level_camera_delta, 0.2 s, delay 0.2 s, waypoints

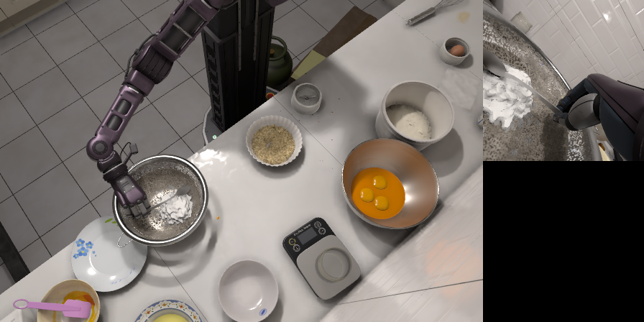R -255 996 273, 19 88 -43, 62 -44 -64, 0, tips 13 34 104, 17 44 105, 4 43 105, -11 39 102, -23 40 92. Camera 1106, 0 92 39, 100 0 0

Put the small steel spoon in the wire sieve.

R496517498501500501501t501510496i500493497m500496497r500500500l500500500
